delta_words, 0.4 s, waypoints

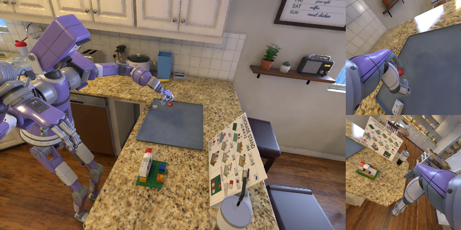R -314 394 394, 0 100 0, 97 0 -24, 96, tips 15 -12 123, 21 106 124, 4 106 125, -13 107 122. L 9 711 1140, 4 100 3, -78 5 -62, 25, tips 16 -19 106, 16 -74 108, 6 -44 74, -10 -41 66. Base. Camera 782, 5 58 81, 100 -8 0

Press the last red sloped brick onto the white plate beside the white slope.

R right 0 L right 10 down 17 away 71 tipaway 1 ccw 6 close 1i500500500m500500500r500500500 B500500500
